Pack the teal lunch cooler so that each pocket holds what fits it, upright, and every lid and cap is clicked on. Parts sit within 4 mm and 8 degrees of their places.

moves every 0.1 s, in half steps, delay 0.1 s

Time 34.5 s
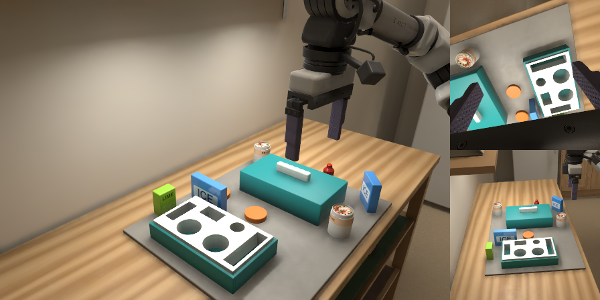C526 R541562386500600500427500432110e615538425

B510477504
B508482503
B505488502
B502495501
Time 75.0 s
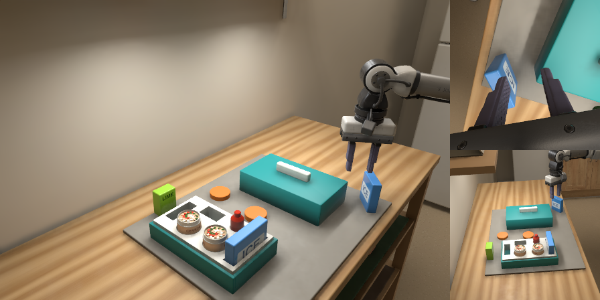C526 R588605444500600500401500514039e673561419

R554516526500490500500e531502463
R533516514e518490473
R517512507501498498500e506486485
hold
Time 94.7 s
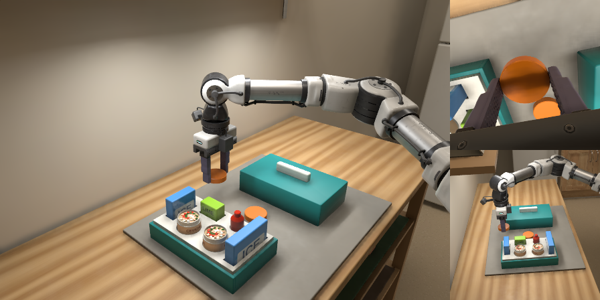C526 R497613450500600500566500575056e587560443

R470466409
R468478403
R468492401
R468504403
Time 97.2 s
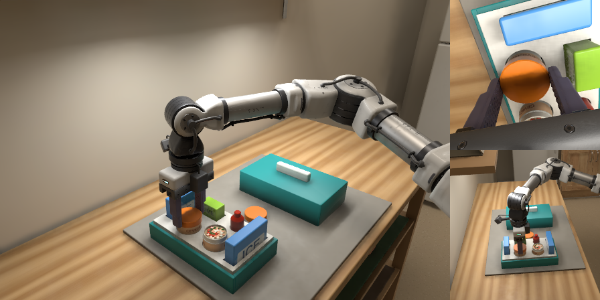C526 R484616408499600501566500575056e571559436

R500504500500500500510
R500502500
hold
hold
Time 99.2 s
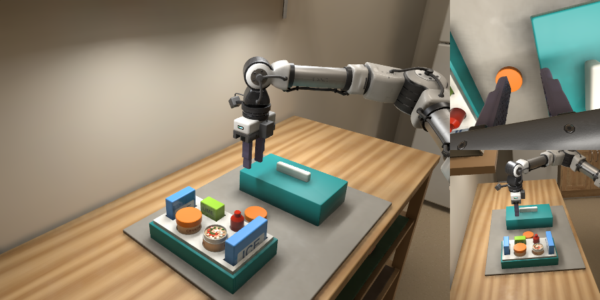C526 R523606455499600500566500575038e612556444

R569502582e548516501
R570504580
R570508580
R568516579
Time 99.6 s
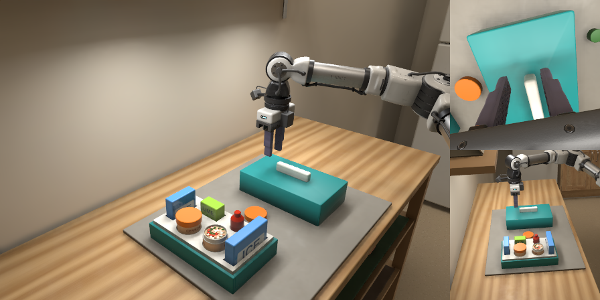C526 R538606473499600501566500575038e623559444

R567524577499500497500
R564538573
R557550566
R544562549
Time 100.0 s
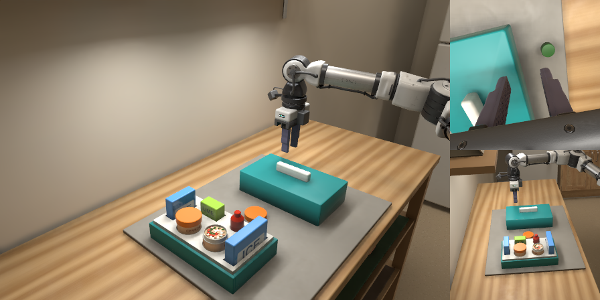C526 R552613490500600500566500575038e630563444

R528564532
R513552516
R502534505
R500516500
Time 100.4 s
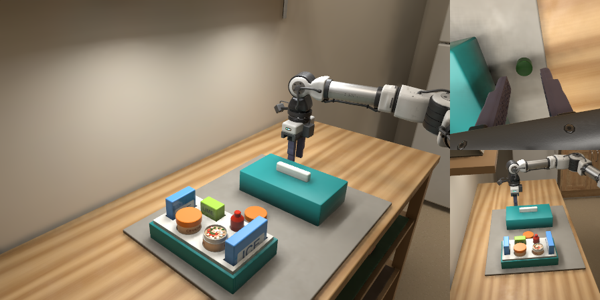C526 R558625496500600500566500575038e633569445

R500504500
hold
hold
R498508499
R498518499
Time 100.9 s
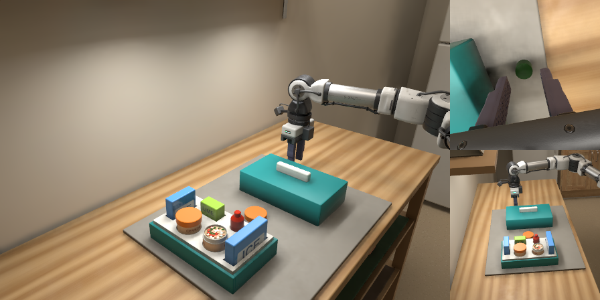C526 R558626496500600500566500575038e633570445

R498528499
R498532499
R498526499
R500516500
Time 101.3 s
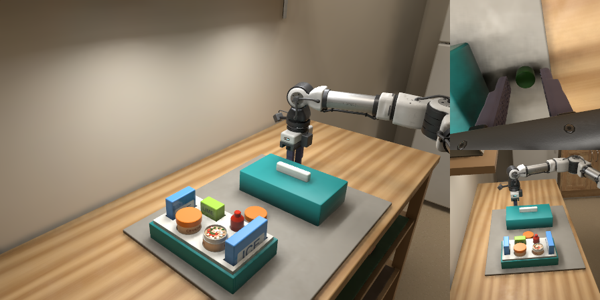C526 R557632496500600500566500575038e633573445

hold
hold
R500500500500500500462
hold
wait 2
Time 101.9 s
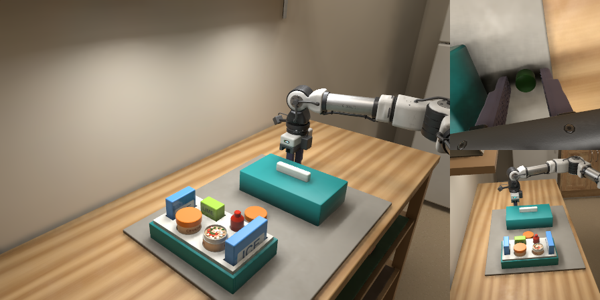C526 R557634496500600500566500575038e633574445

hold
hold
hold
hold
R500484500
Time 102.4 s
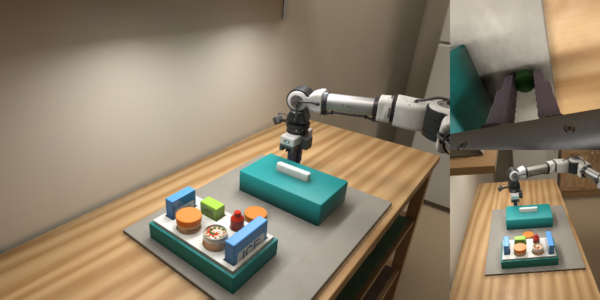C526 R557634496500600500566500575022e633574445

R499466497
R493440491
R487422479
R478418460
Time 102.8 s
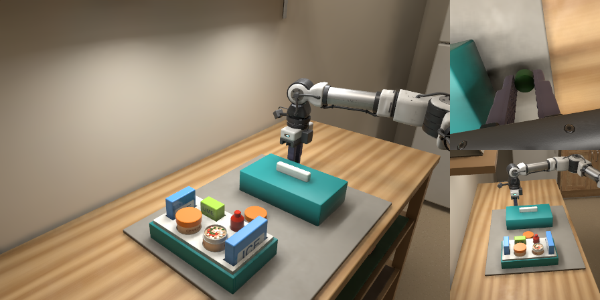C526 R557626495500600500566500575022e633570445

R470426443
R462442431
R457458423
R453474417
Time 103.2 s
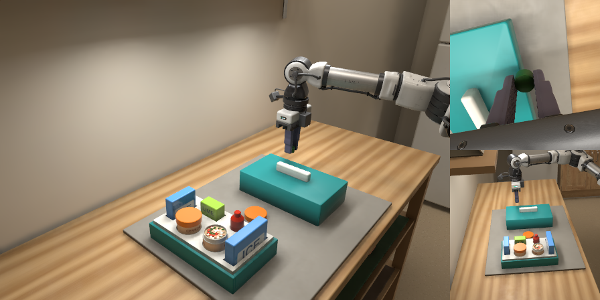C526 R550610483500600501566499575022e632561443

R451484411
R449494411
R449498411e474496504
R449500411
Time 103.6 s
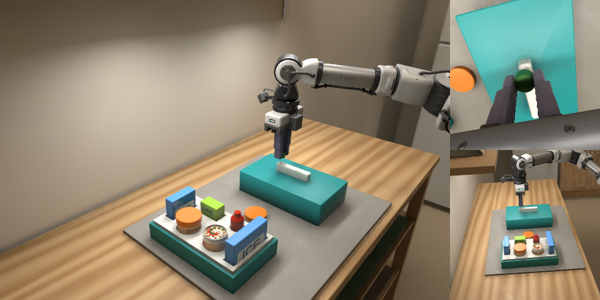C526 R540607464501600501566499575022e628557443

R451500411
R451500411
R451500411
R451500411
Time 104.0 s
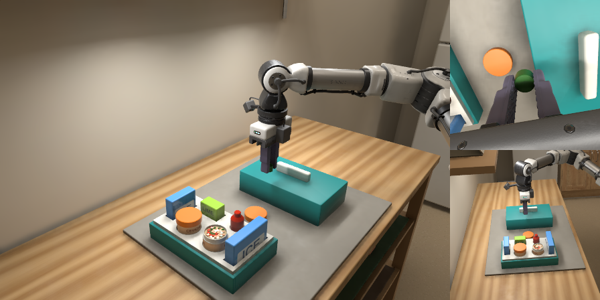C526 R529607444501600500566499575022e620555444

R451502411
R451502411
R453502412
R458504421
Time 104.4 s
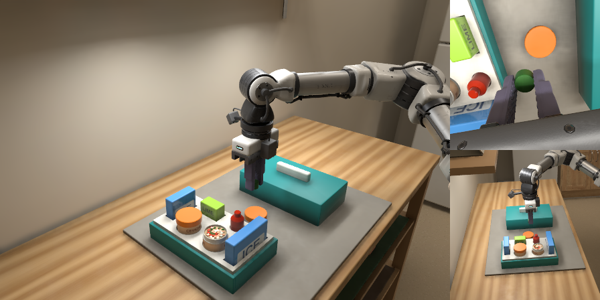C526 R519607425501600500566499575022e608552443

R463506434
R473506456
R485506474
R494502489
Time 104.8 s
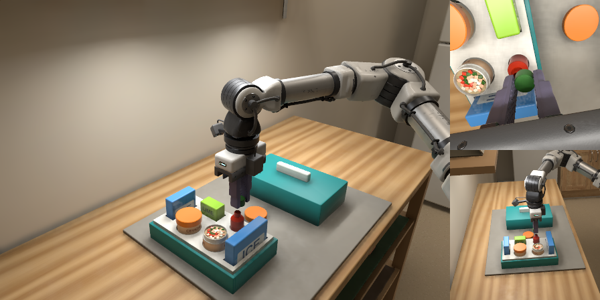C526 R511608410501600500566499575022e596550442

R499500497
hold
hold
R500506500
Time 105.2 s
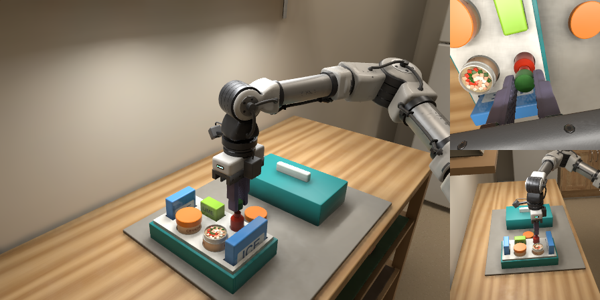C526 R510608409500600500566500575022e595550441

R501512498
R501518498
R501520498
R500520500
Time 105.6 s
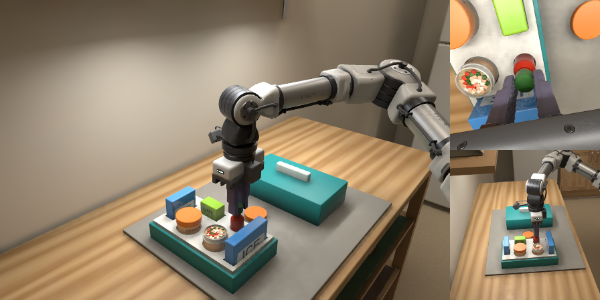C526 R510611409500600500566500575022e595551442

R500518500
R500518500
R500520500
R500524500
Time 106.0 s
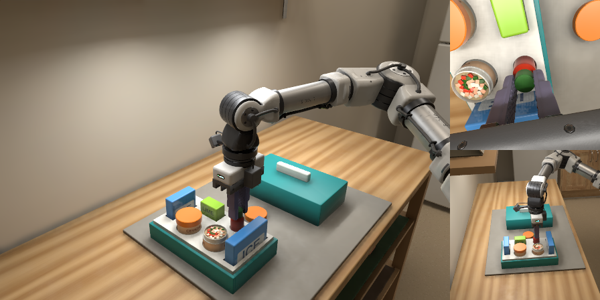C526 R510613409500600500566500575022e595552442

R500526500
hold
R502526501
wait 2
R500514500
R500504500500500500510
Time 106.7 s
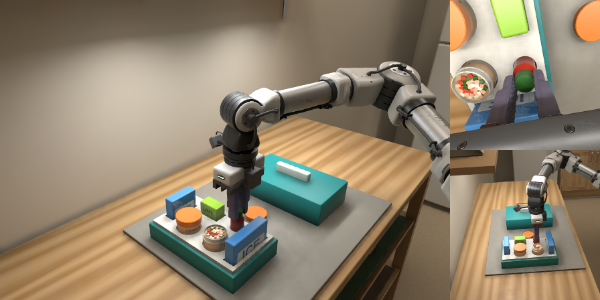C526 R510614409499600501566500575022e595553442

R500502500
hold
R500502500
hold
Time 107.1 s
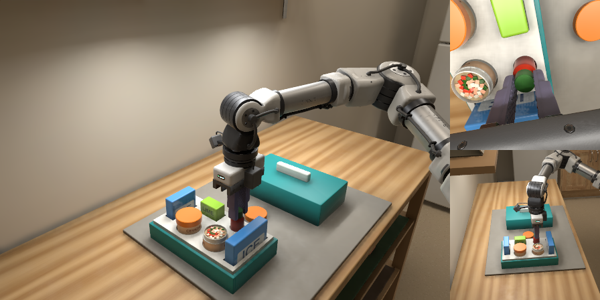C526 R510614409499600501566500575022e595552442

hold
R500496500
R500484500
R501472503500500500504
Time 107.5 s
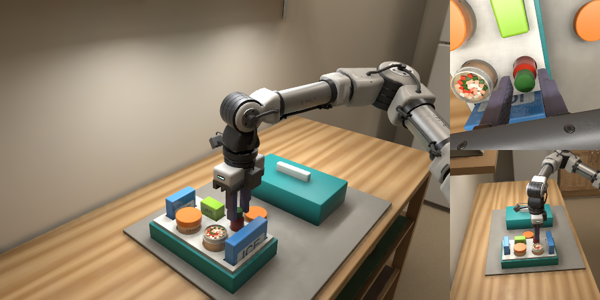C526 R510614408499600500566500575032e595552442

R507460514
R513456530498500499526e522494501
R525470552
R535492572500500500521
